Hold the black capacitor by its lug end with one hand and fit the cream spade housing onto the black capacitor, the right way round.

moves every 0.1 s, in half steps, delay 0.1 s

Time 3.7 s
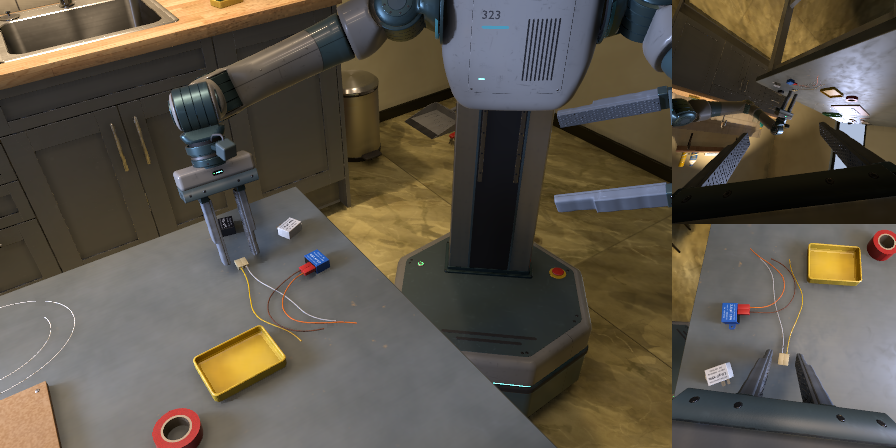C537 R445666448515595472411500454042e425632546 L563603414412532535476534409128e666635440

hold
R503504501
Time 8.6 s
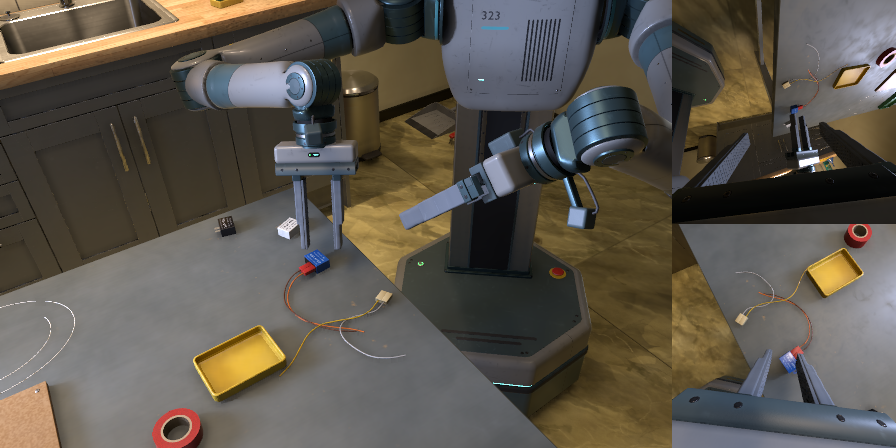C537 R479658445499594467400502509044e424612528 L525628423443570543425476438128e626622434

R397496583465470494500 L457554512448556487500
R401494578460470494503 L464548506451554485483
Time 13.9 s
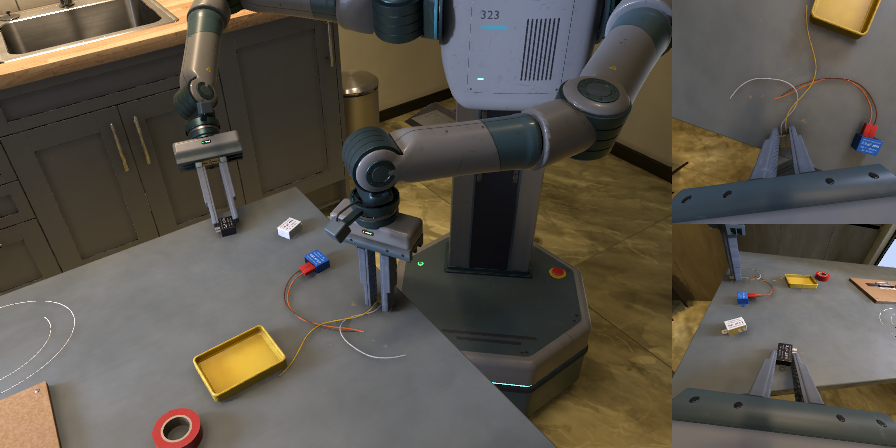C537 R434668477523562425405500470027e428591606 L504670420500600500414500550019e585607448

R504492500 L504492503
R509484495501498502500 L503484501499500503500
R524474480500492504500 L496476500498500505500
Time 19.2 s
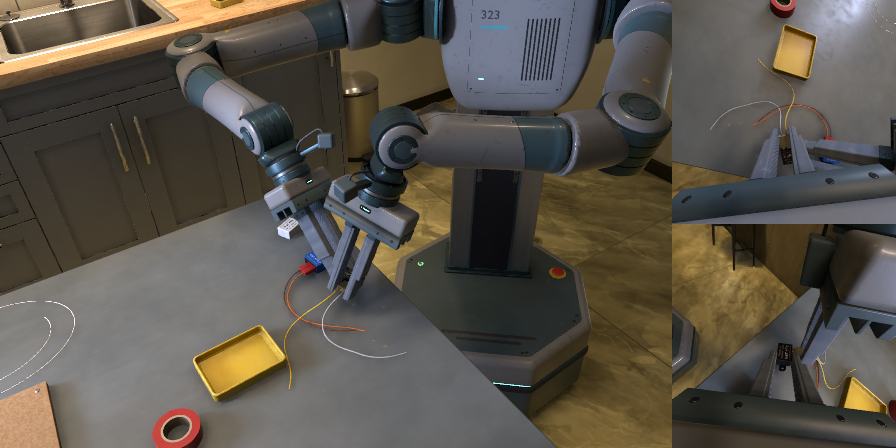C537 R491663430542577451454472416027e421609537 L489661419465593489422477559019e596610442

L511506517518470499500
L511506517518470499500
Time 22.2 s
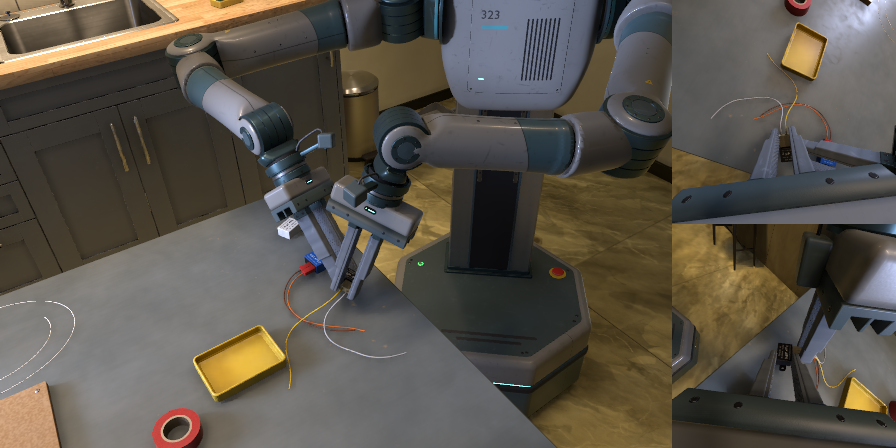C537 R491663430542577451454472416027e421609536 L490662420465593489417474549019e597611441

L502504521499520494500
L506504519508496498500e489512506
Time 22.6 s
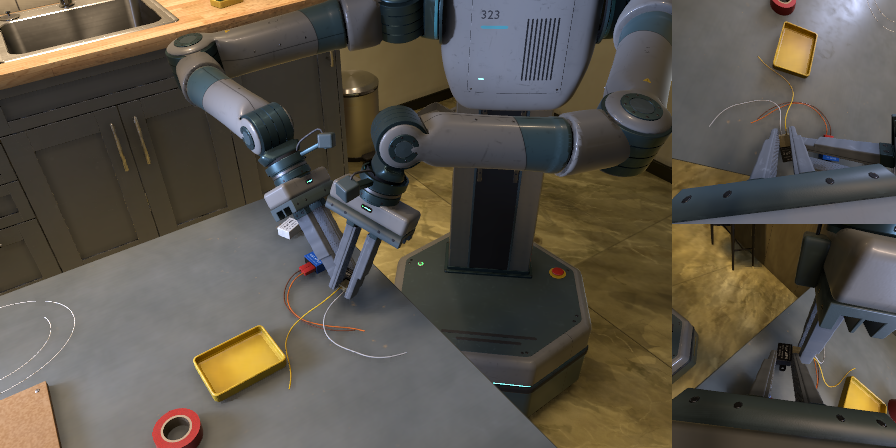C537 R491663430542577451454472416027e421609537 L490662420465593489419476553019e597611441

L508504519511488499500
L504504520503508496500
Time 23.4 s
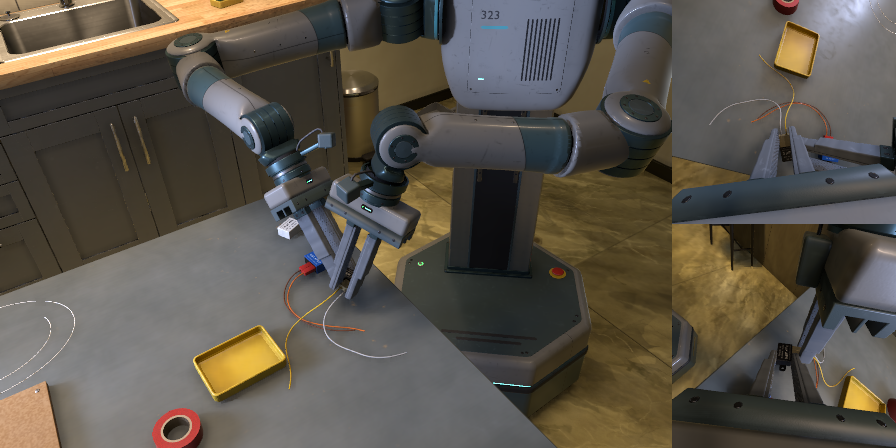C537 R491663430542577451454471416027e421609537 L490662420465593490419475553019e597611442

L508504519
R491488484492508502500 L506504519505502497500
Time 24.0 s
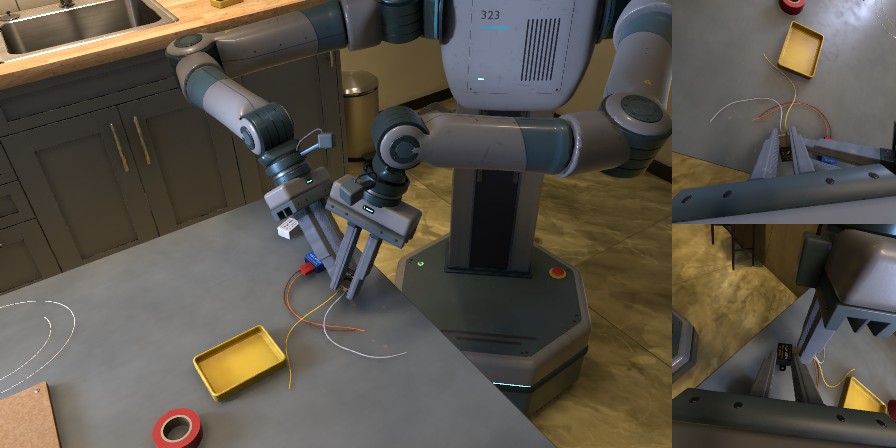C537 R491663430541577451454471416027e421609537 L490662420465593490418475551019e597611441

L505504522
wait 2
R493488490495504503500 L503502519502504499500
R494490494496502502500 L502500512500504500500
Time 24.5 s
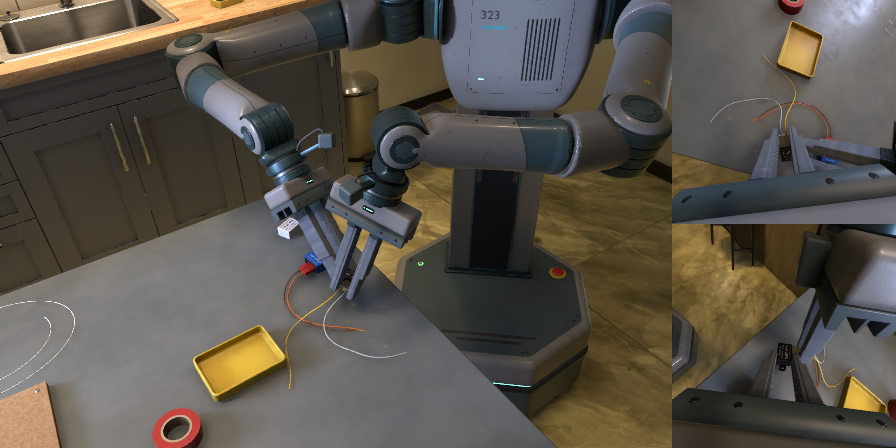C537 R491663430541577451454471416027e421609537 L490662420465593490418475551019e597611441

R497492499500500500500 L502496508498504501500
R501494502 L499494503498504501500
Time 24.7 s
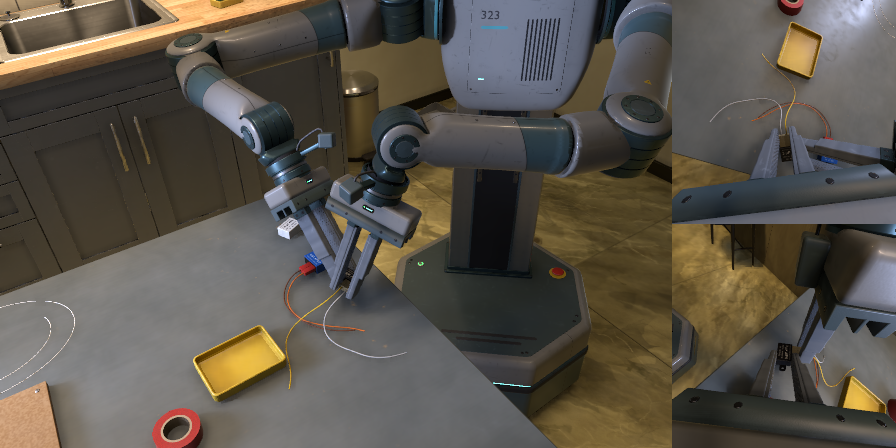C537 R491663430541577451454471416027e421609537 L490662420465593489418475552019e597611441

R502494504502498499500 L500494500
R504496507502498499500 L499494498496504502500
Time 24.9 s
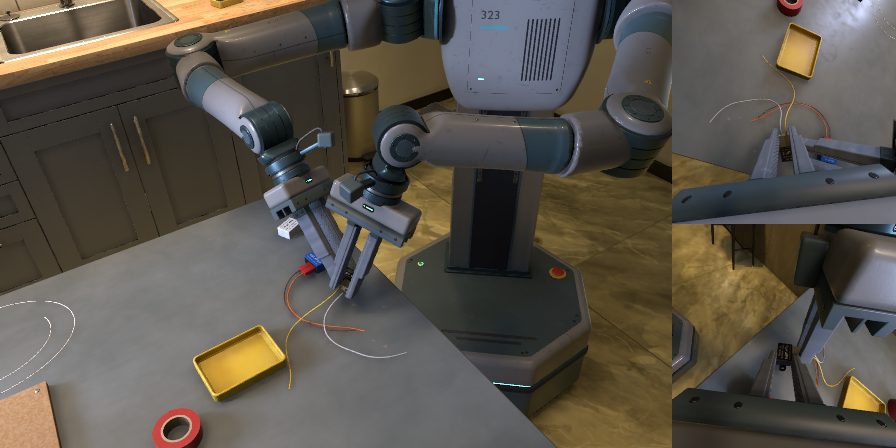C537 R491663430541577451454472416027e421609537 L490661420465593489418475552019e597611441

L501494497496502502500
hold
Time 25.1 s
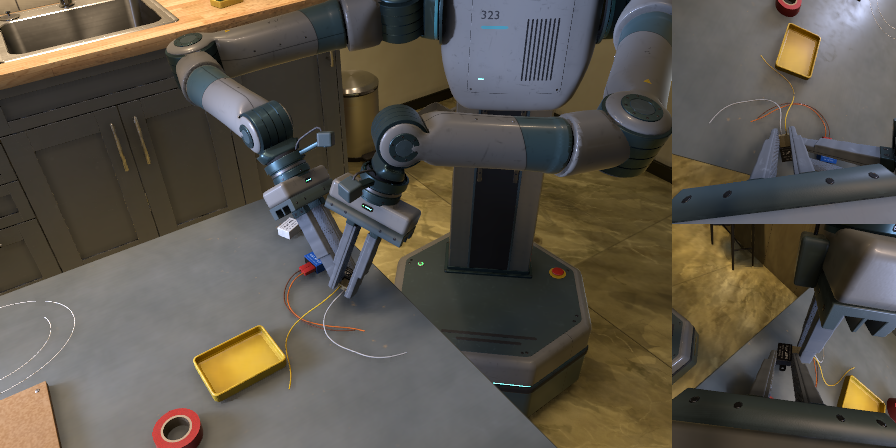C537 R491662430541577451453472416027e421609537 L490661420464593489419475553019e597611441

hold
hold
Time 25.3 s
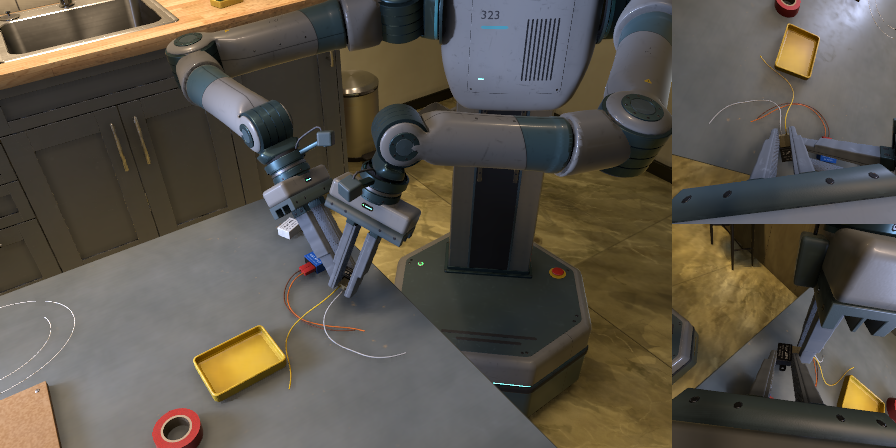C537 R491662430541577451453471416027e421609537 L490661420464593489419475553019e597611441

R505500504 L502498499
R504498503502498499500 L503500501498502501519
hold
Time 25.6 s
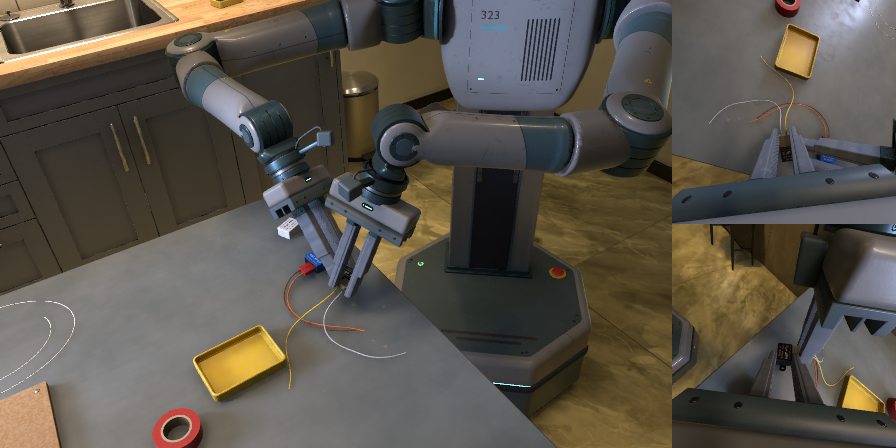C537 R491662430541577451453472416027e421609537 L490661420464593489419475553021e597611441

R502496499
L503498501500500500500
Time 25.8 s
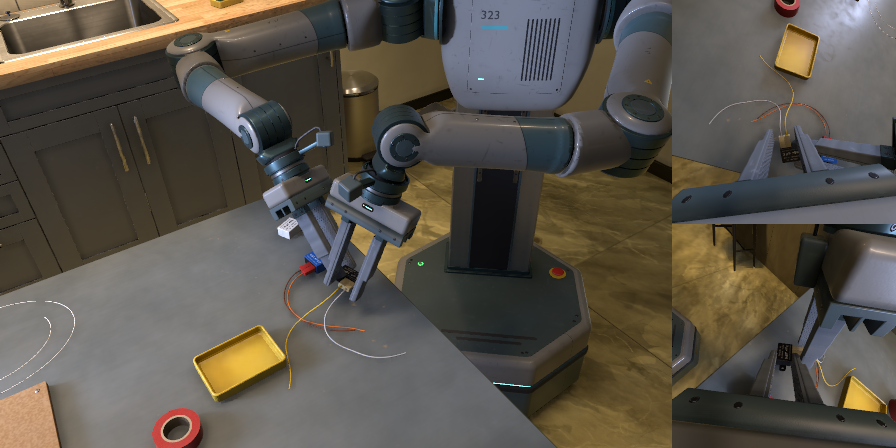C537 R491662430542577452454472416027e421609537 L490661420464593489419475554038e597611441

L503496501
R501498502 L504486500
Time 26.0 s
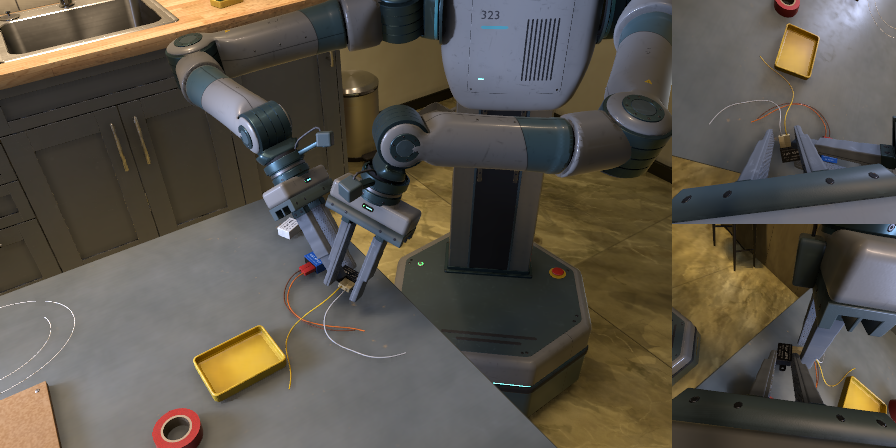C537 R491662430542577452454472416027e421609537 L490661420464593489419475553038e597611441

R499496503 L509474500
R490490507500502500500 L517456498
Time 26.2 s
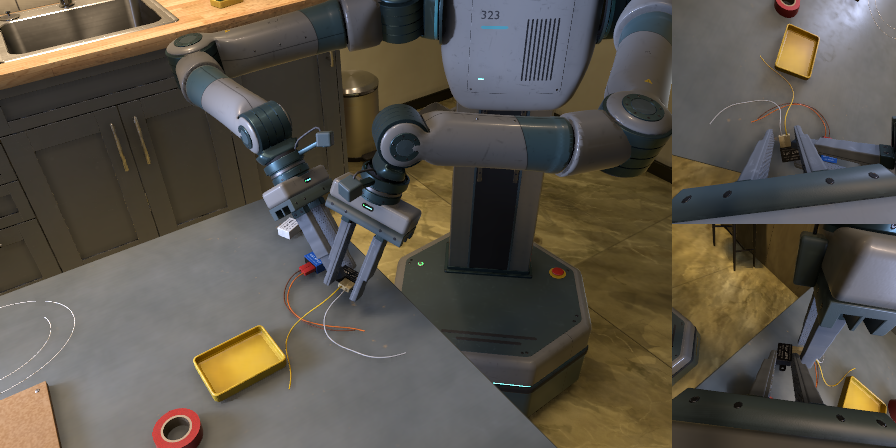C537 R491662430542577452454472416027e421609537 L490660420464593489419475553038e598610441

R477482512499506498500 L529444498
R454470525499510494500 L546434500
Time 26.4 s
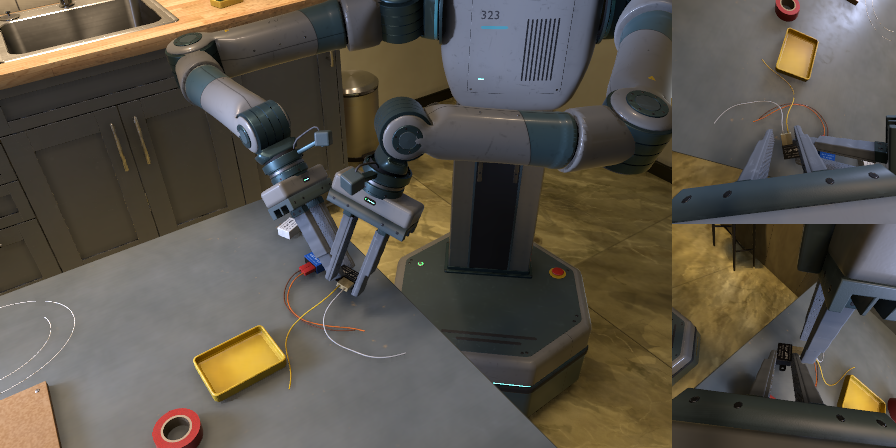C537 R489661431542577451453473416027e421608538 L492656419464593489419475553038e599608440

R433464536500514491500 L562432505
R412466552500520487500 L575430507e557480476
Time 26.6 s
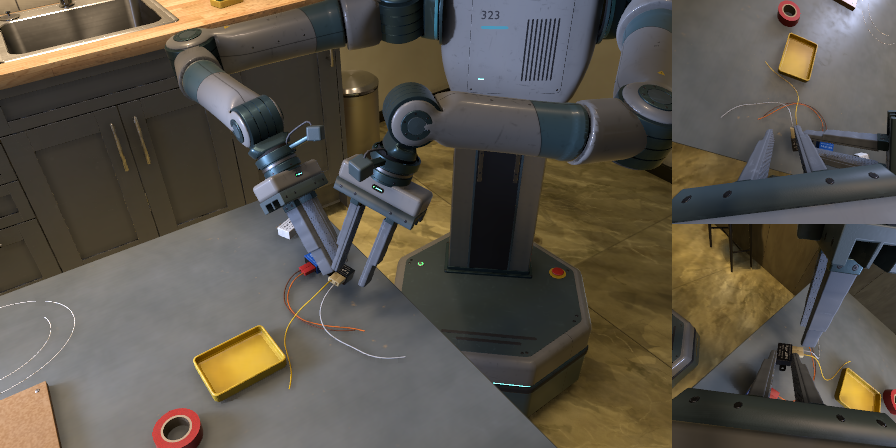C537 R484659433542576450449474418027e420607544 L496650419464593489419475553038e603605438

R400476563499526482500 L578432510e560478477
R388488574499534478500 L568442509e550484482
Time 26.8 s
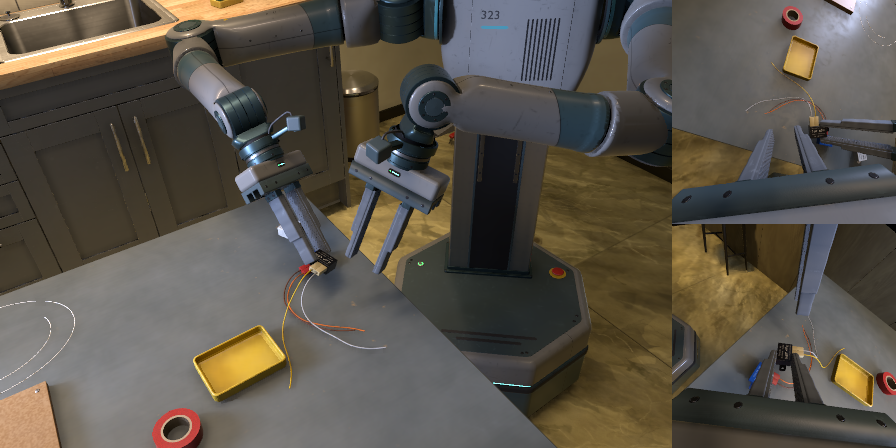C537 R476657438542574447442476422027e418604554 L502645420464593489419475553038e609604436

R382498584500536475500 L556454506e543480486
R383506591500538475500 L534470504e521486493
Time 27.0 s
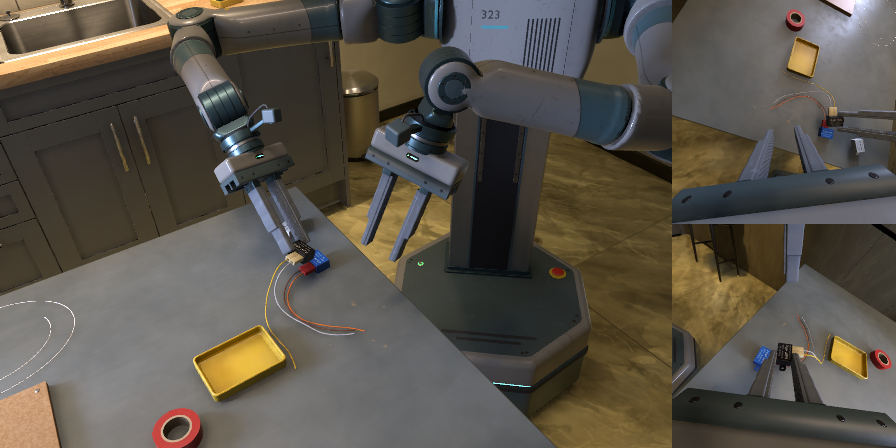C537 R469656443541571443435479427027e418603559 L506641420464592489419475553038e612603435

R388512595501538477500 Le508496498
R397520599502536478500
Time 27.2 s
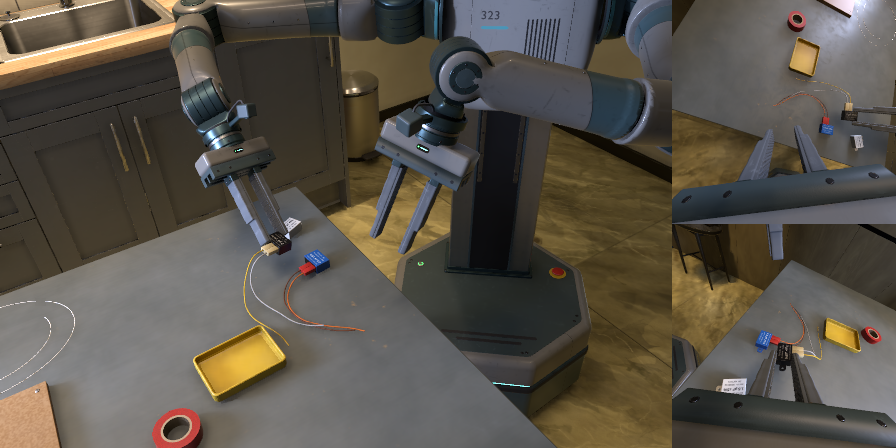C537 R457657452540568438424486436027e419597577 L509639421464593489419475553038e615601434

R405526601500534479500e526464611
R414532601500532479500
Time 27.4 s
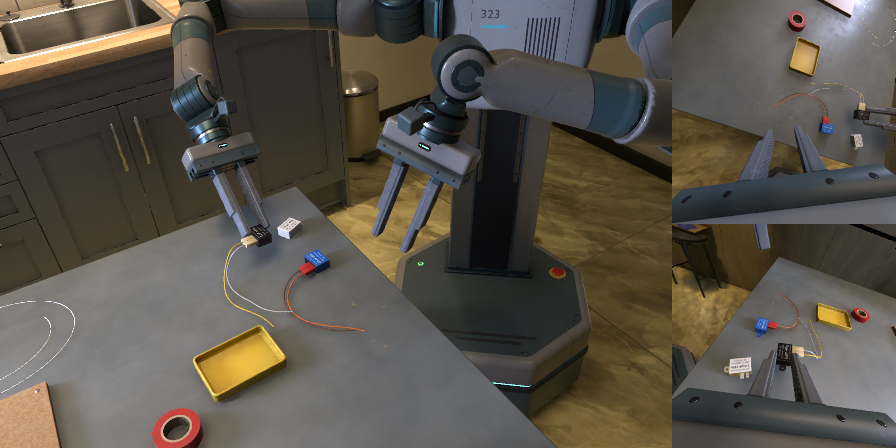C537 R450659458538566435419490442027e420595582 L509639421464593489419475553038e615601434

R424532596499528482500
R442532574500522487500
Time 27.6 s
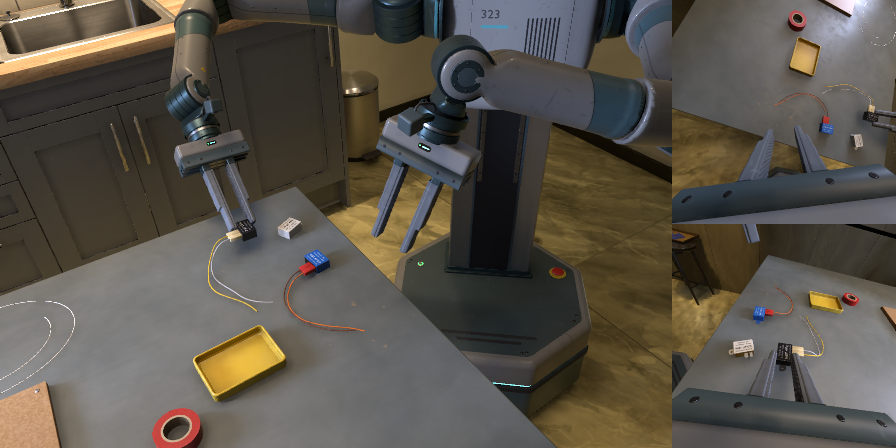C537 R441662469535563431413496452027e424592596 L509639421464593489419475553038e615601434

R461530553501514490500
R479522528502508495500
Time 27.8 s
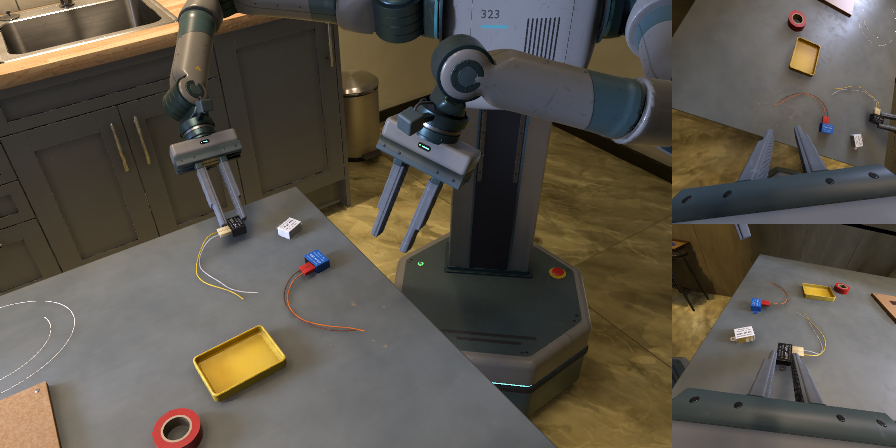C537 R437665474534562429410499456027e426591600 L509639421464593489419475553038e615601434

R491516514
R500508504500502500500
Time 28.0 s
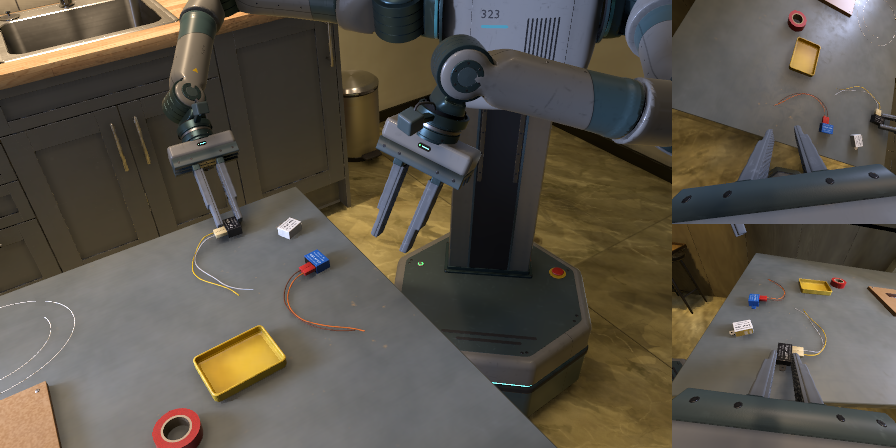C537 R436667475533562429410500457027e426591600 L509639421464593489419475553038e615601434

hold
hold
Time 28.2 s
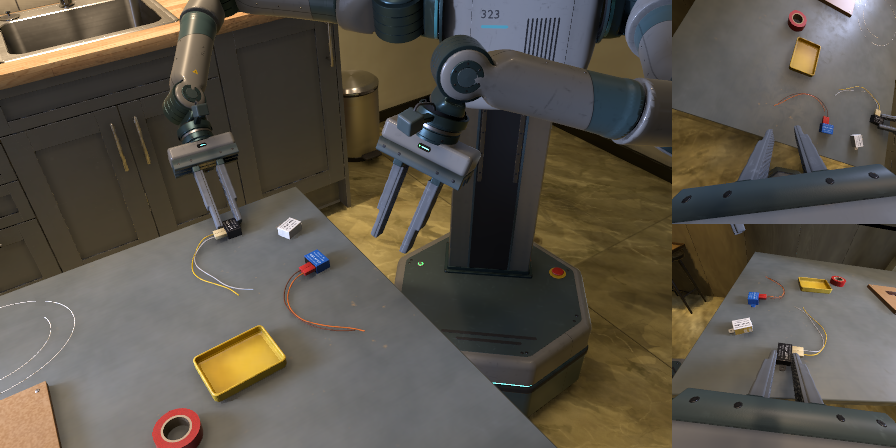C537 R436668475533562429409500458027e426591601 L509639421464593489419475553038e615601434

hold
R503496501500500500523
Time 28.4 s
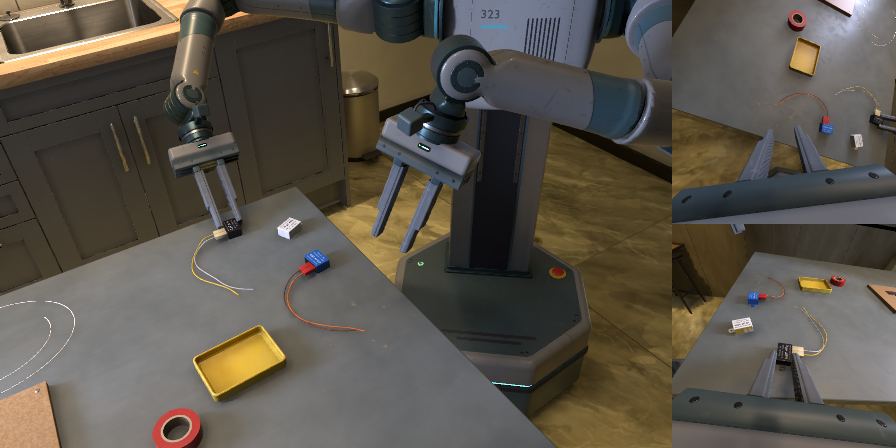C537 R436668475533562429409500458027e426591601 L509639421464593489419475553038e615601434

hold
hold
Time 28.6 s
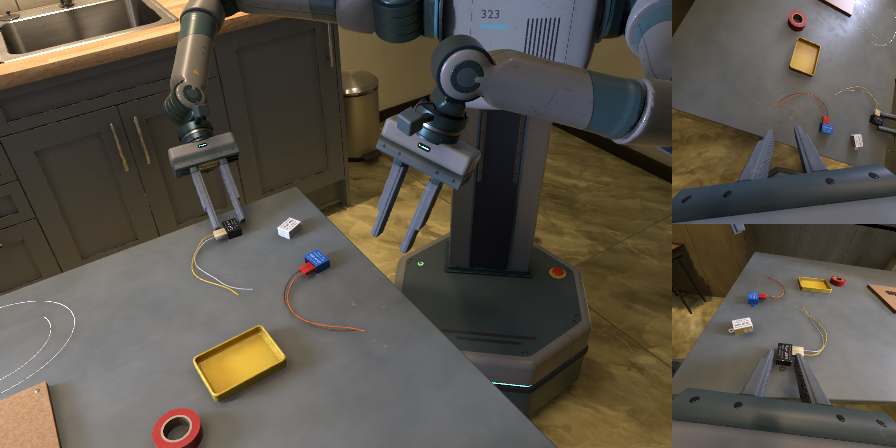C537 R436667475533562429409500458050e426591601 L509639421464593489419475553038e615601434

hold
R502496504
R499492507
R498482513
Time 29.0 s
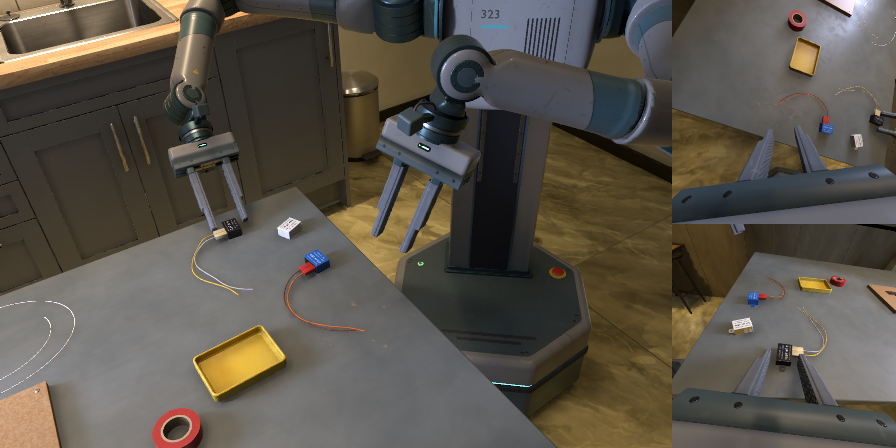C537 R436667475533562429409500458050e426591601 L509639421464593489419475553038e615601434

R494468519
R491452525
